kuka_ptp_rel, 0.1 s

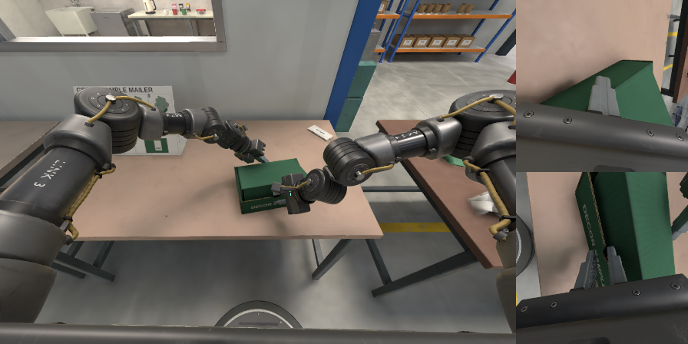R joints 94 26 -113 126 -44 -35 -110, 477 -60 93, 40 43 -81, 85 18 50, 18. L joints 92 11 -121 70 -20 17 -31, 662 -19 78, 18 -62 -77, -30 -77 55, 0. Torso joints 712. Base. Head 1 48. Camera 129 1 607, 67 1 -74, 2 -100 0

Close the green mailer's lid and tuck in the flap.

R: GRIP(18.0)
